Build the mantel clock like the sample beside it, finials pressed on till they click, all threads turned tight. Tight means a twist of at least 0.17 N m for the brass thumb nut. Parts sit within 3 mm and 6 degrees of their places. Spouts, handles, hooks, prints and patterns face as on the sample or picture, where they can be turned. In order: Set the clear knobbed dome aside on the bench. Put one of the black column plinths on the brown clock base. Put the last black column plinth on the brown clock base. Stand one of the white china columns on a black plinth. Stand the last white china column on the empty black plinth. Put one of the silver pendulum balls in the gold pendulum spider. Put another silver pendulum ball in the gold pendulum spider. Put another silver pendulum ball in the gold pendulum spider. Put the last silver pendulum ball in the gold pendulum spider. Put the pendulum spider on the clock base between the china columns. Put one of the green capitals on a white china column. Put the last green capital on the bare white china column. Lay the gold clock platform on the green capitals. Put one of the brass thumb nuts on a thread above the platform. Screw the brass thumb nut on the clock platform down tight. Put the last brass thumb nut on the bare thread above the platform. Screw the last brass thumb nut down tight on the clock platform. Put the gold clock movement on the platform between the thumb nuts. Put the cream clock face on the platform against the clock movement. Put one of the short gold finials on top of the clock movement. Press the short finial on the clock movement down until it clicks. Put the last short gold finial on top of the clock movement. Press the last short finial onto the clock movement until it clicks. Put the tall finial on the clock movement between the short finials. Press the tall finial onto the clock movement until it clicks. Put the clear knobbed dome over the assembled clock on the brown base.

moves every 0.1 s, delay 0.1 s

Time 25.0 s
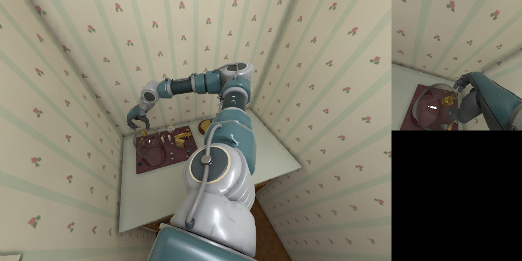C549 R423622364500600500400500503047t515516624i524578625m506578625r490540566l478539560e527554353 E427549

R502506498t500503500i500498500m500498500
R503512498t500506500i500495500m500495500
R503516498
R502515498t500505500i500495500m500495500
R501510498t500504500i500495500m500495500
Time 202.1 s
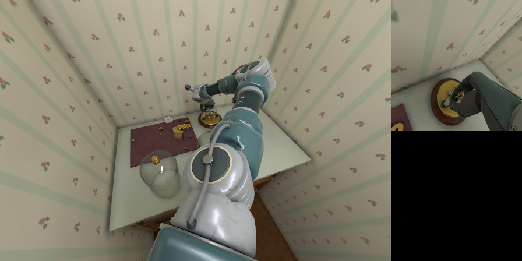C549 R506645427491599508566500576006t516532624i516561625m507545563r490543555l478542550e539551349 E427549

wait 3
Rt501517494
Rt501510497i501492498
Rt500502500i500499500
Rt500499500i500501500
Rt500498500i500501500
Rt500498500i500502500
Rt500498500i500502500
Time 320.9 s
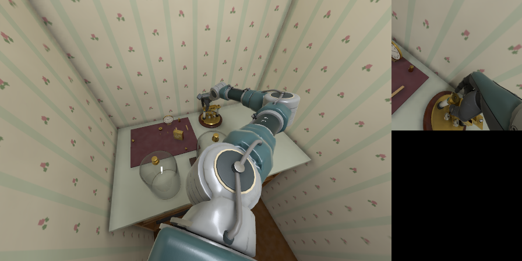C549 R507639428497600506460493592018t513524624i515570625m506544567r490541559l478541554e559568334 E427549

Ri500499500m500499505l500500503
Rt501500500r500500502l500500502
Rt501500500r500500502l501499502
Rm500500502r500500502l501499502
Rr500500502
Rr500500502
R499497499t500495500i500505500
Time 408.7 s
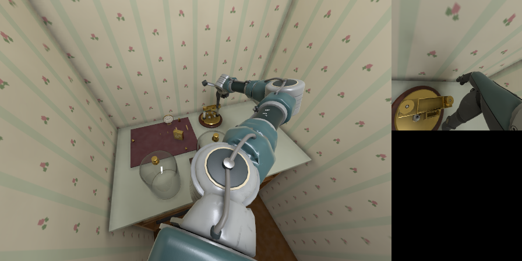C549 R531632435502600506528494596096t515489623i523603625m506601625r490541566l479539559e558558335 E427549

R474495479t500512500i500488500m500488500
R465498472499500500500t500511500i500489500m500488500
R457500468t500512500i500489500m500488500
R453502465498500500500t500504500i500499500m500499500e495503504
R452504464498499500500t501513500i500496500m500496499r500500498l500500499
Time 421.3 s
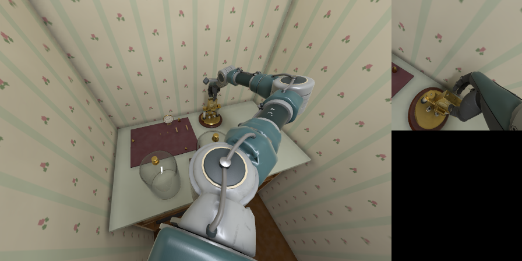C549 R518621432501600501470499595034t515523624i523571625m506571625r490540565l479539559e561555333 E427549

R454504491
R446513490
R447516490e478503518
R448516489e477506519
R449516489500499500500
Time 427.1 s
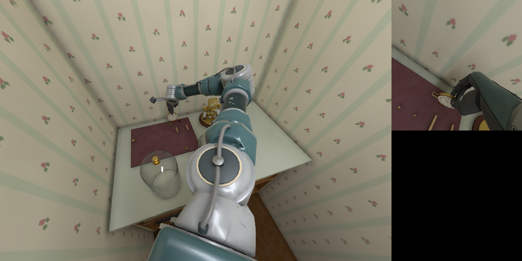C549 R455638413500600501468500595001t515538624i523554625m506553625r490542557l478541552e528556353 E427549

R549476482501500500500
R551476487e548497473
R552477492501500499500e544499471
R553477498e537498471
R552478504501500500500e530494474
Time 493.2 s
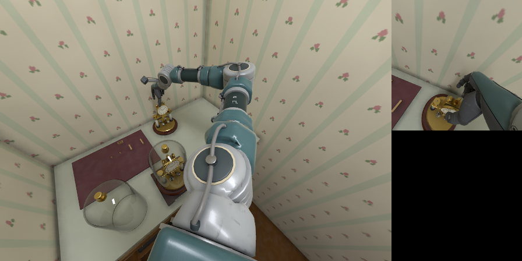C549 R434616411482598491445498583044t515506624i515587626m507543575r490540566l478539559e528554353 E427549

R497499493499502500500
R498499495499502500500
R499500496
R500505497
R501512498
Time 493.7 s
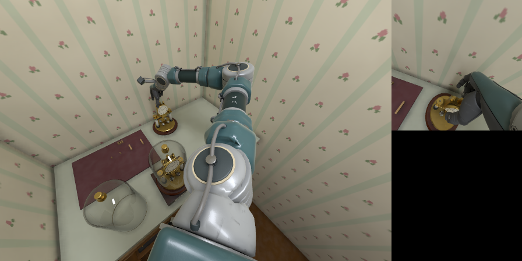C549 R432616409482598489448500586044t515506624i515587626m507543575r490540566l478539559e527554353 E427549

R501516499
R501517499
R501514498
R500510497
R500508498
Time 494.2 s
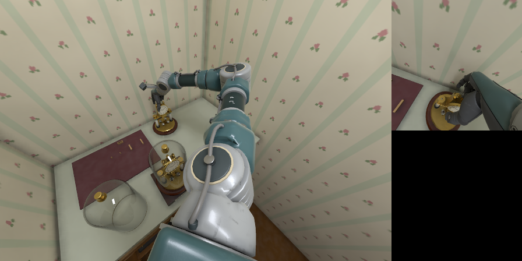C549 R432624409482598489448500586044t515506624i515587626m507543575r490540566l478539559e526555353 E427549

R501509498
R501509498m499501500
Rm499501501r500500501
hold
Rr500501502
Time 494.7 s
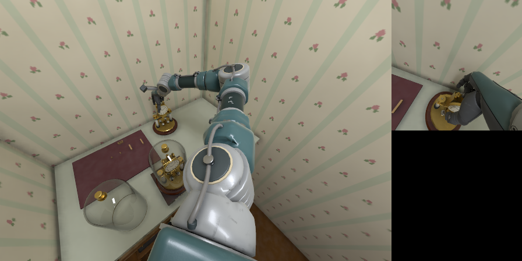C549 R432625410482598491448498586044t515506624i515587626m506543573r490540565l478539559e525555354 E427549

Rm500501503
R500509497
R500512497
R501513497m501500503
Rr499500502
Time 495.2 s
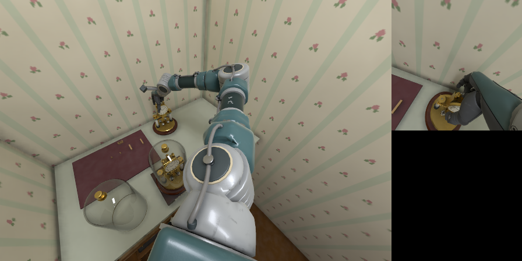C549 R432625410481598491448498586044t515506624i515587626m505544574r490541565l478539559e525555355 E427549

hold
Rr499499502
Rm500499502
R501514497
R501516497r499500502
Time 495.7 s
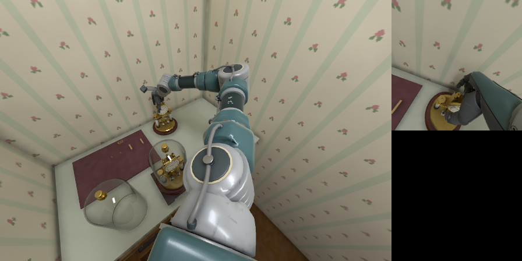C549 R432625410481598492448497586044t515506624i515587626m506544574r490540566l478539559e525555355 E427549

R501518497m501500503
hold
Rr500500503
hold
hold
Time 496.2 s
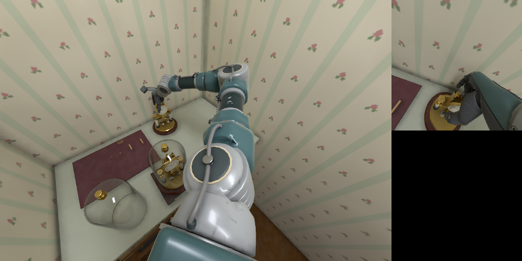C549 R432625411481598493449496586044t515506624i515587626m506543573r491539566l478539559e524556356 E427549

R500511497r499501503
R500504497
R500492497
R500482496m500500503
R500476496
R500478495m500500499r500500499
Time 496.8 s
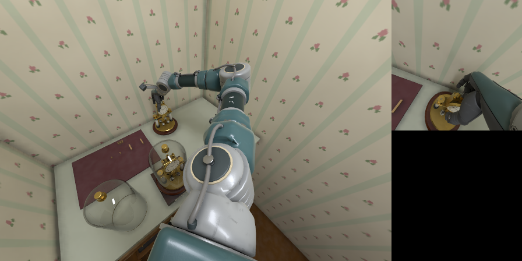C549 R433622409482598490448499586044t515506624i515587626m507543577r490540568l478539559e526555353 E427549

R501487496m500500498r500500498
R501495498m500500497
hold
hold
hold
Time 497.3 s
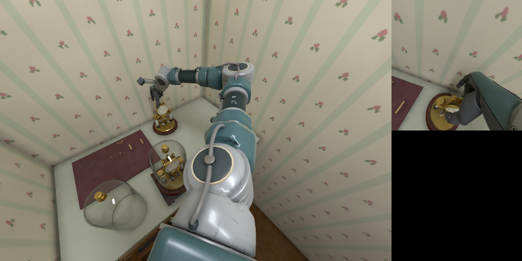C549 R432617408482598489448500586044t515506624i515587626m507543574r490540567l478539559e527554353 E427549

hold
R501497498
R501496498
R501496499
hold
hold
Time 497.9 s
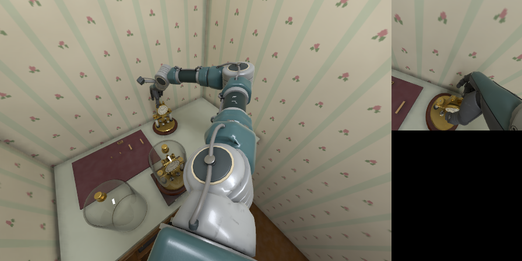C549 R432616408482598489448500586044t515506624i515587626m507543574r490540567l478539559e527554353 E427549

hold
Rt500499500i500501500m500500501
Rt500496501i502506501m499501512
Rt500489500i505512500m498512533
Rt500485499i506512500m499542547
Rt500486498i507512498m500555538
Rm502549517
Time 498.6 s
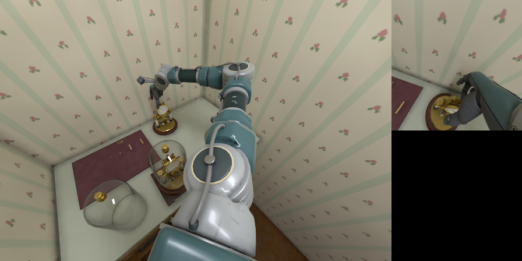C549 R432616409482598489448500586066t515496625i519599626m505555608r490540567l478539559e527554353 E427549

Rm502528502
hold
hold
R499496491t500505501i500495500m500493499
R498493482t500511501i500490500m500488500
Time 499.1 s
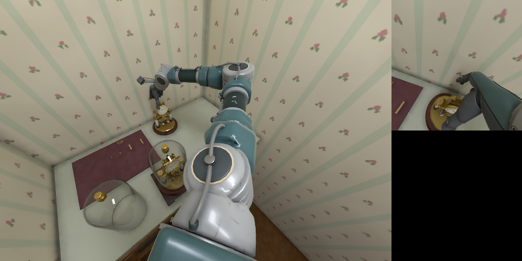C549 R432616409482598489448500586096t515488623i524604625m507606625r490540567l478539559e527554353 E427549

R497491470500499500500t500513501i500490500m500488500
R496491460500496499500t500513500m500488500
R494491451500490499500t500513500i500493499m500488500
R493492447501485498500t500513500i500490500m500488500
R493493448501482498500t500506500i500489500m500490500
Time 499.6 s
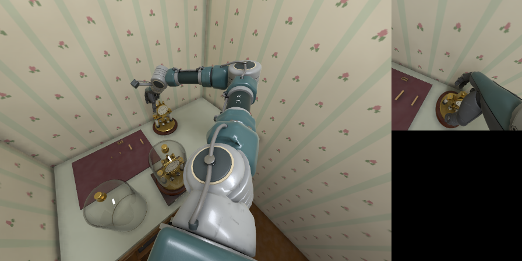C549 R430612393483598489443500582069t515505624i523591626m507588625r490540567l478539559e532552351 E427549

R493494452501480498500t500504500i500495500m500495500
R494495455501480498500t500503500i500495500m500497500e504501499
R494495457502480499500e503504500
R495495459502480499500i500498500m500498500r500500499e502502499
R495495460501480499500i500499500m500499500
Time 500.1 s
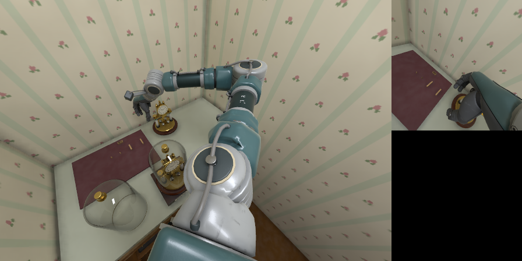C549 R427609370491599488419500559050t515514624i523579626m506578625r490540567l478539559e535551350 E427549

R495496461501481499500t500503500i500498500m500498500
R494495461502481499500t500501500i500499500m500501500
R495496462502481499500m500501500
R495496462502480499500m500501500
R495496462502480500500
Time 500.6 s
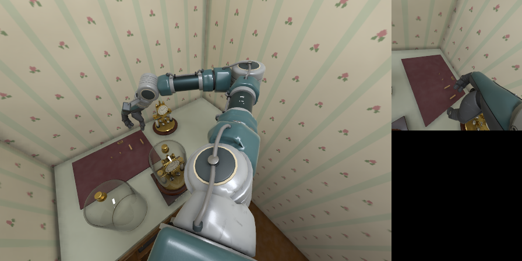C549 R425607351497599489404500528046t515516624i523577626m506578625r490540566l478539559e533552351 E427549

R495496462502480500500
R496497462502481500500
R496496462502481500500
R495496461502481500500
R495496460502480500500
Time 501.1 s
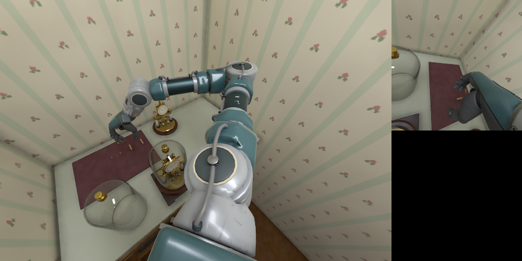C549 R422606332500600493400500494047t515516624i523577626m506578625r490540566l478539559e528553353 E427549

R495496459502480500500
R495496458502481501500
R495496455502481501500
R495496452502481501500
R494495449502481501500
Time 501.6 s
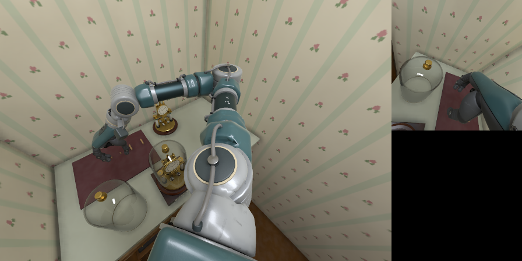C549 R420604312501600497408500461047t515516624i523577626m506578625r490540566l478539559e517556356 E427549

R494495447501482501500e461504502
R494496449501487501500
R495496454501493501500
R497497464500497500500
R498498475
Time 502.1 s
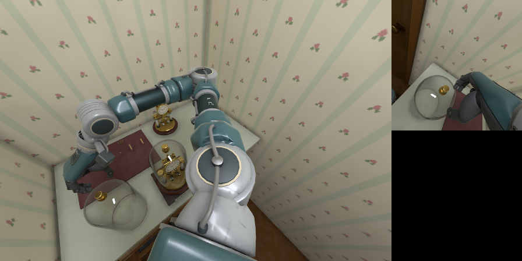C549 R417601287500600501421500438047t515516624i523577626m506578625r490540566l478539559e497559357 E427549

R499499487
hold
hold
hold
hold
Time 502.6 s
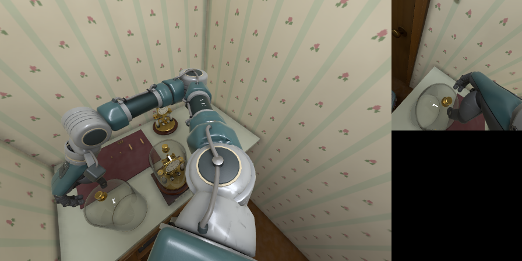C549 R416601281500600500422500438047t515516624i523577626m506578625r490540566l478539559e491560356 E427549

hold
hold
R501501499
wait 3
R503506498t500505500i500495500m500495500
R504512498
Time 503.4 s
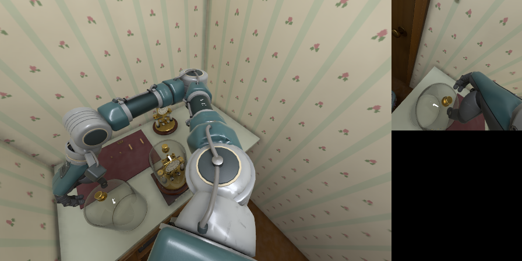C549 R416601281500600500422500438047t515516624i523577626m506578625r490540566l478539559e491560356 E427549

R504517498t500505500i500494500m500495500
R502516498t500504500i500495500m500495500
R501510498t500504500m500496500
Rt499500500i500499500m500499500
R501500499t500505499i500497499m500498499r500500499l501501499
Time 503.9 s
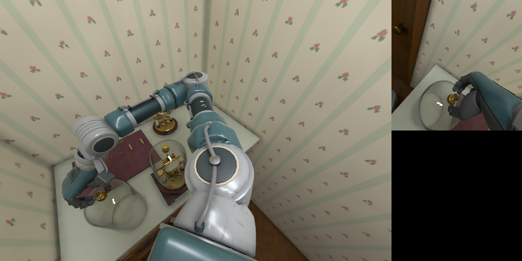C549 R417608281500600500422500438032t515522624i523569626m506570625r490540566l478539559e492562356 E427549

Rt500502500i501500500m500499500r501500500l501500500
Rt500503500i500498500
Rt500500501r500500501l500500501
Rt500504500i500495500m500496500
Rt500505500i500495500m500495500
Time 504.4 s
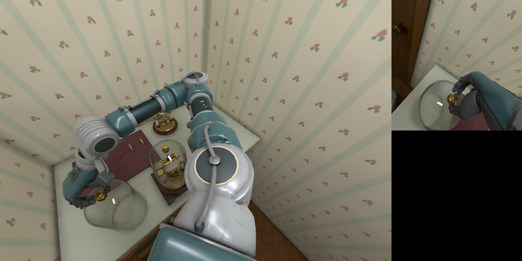C549 R417608281500600500422500438027t515525625i523567625m506569625r490540566l479539559e493562356 E427549

Rt500506500i500495500m500495500
Ri500494500m500495500
Rt500499500i500494500m500495500
Ri500499500m500495500
Rt500503499i500497499m500499500
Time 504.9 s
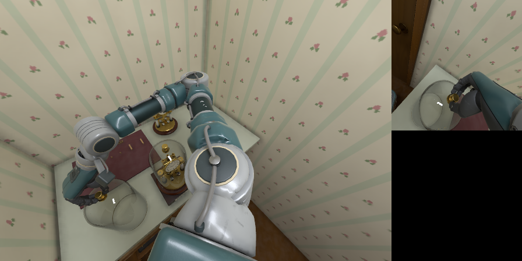C549 R417608281500600500422500438017t515529625i524560626m506561625r490540566l479539560e493562356 E427549

Rt501512497i499495498m500498498r500500498l500500499
Rt501517495i499492497m500496497r500500497l501500497
Rt501515496m499495498
Rr500500497l501501497
Rr500500497l501500497
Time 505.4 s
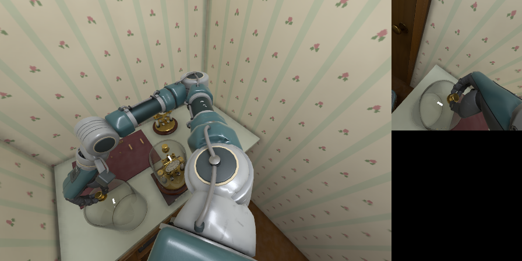C549 R417608281500600500422500438014t515532624i525560625m506561625r490540564l479539557e493562356 E427549

Ri498492498m500495498r500500497
Rr500500497l500500498
hold
R500499498r500501497l500500498
R500494498
R500489499r500501498l500501498
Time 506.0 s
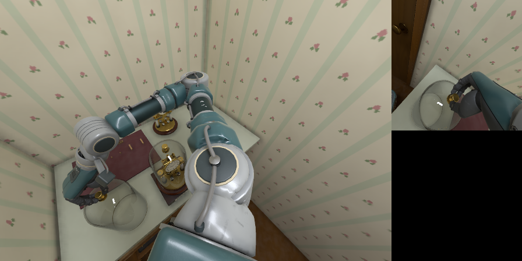C549 R417608281500600500422500438014t515531624i524560626m506560625r490540559l479540553e492562356 E427549

R499483506500500501500t501514496i498491497r500501498
R498480514t502516495i498490496m500494497
R496476523t502518494i498489496m500493497r499501499l500501499
R495475529500501500500t502519494r499501499
R493474537501504500500r499502499
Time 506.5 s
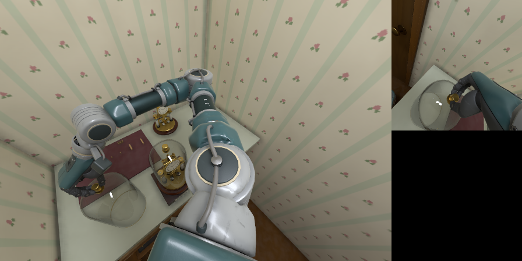C549 R416601286500600500422500438013t515532624i524560626m506560625r490542556l478541551e496559356 E427549

R493472542501506500500l500501500
R493470545500508500500
R495470546500509500500
R496470547500510500500
R497470548501511500500
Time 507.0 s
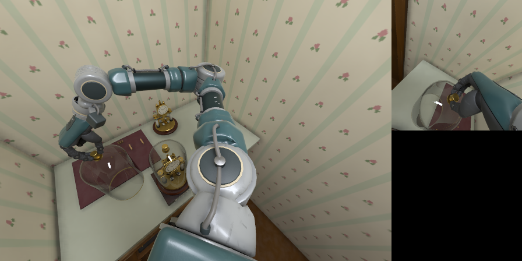C549 R412587308500600500415500447013t514532624i525560626m506560625r489543556l478542551e505556357 E427549

R498471548501511500500
R499470548500512500500e510493498
R501471548500512500500t504518494i497489496m500492496
R503471549501513501500
R506472549501513500500
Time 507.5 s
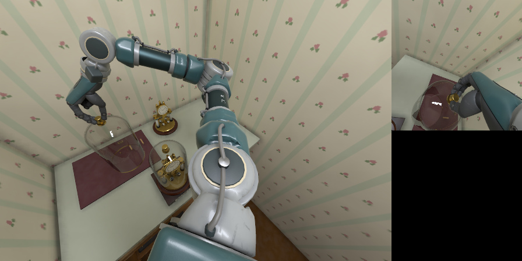C549 R411573334500600499406500465013t515532624i524560626m506560625r489543556l478542551e509553356 E427549

R508472549501513500500
R509472548501513500500
R511473548501513500500
R513473548500512500500
R515474547500512500500
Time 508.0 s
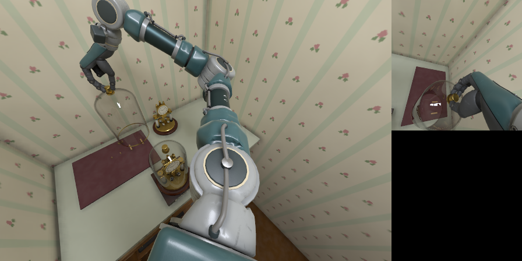C549 R414560360500600500401500487013t516532624i524560626m507560625r489543556l478542551e510551356 E427549

R516475547501512500500
R518476547501512500500e494491499
R520477547501511500500
R522477547501510500500
R523480546501509500500
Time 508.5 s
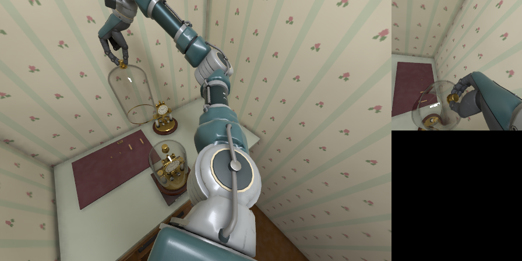C549 R423548385500600500400500508013t516532624i524560626m507560625r489543556l478542551e507547356 E427549

R523484544501508500500
R522489540501505500500
R521494535501503500500
R517500527
R514506520
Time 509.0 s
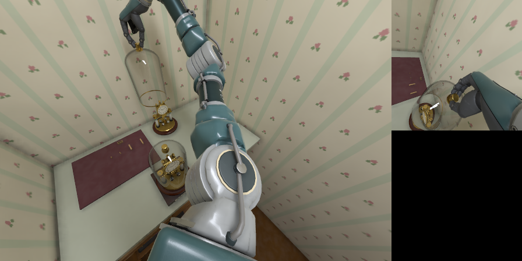C549 R434541408500600499402500519013t516532624i524560626m507560625r489543556l478542551e501542355 E427549

R508509511501500500500
R505511505
R502511500
R501512497
R501516496
